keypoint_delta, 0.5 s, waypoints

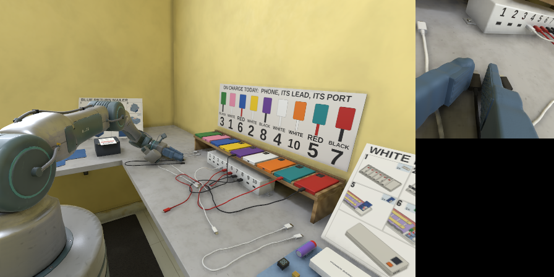R -127 407 1004, 93 34 -13, -11 -9 -99, 14. Base. Camera 426, 1 28 96, 100 -4 0

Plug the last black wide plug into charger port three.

R500486499499499495500500504 B500500500
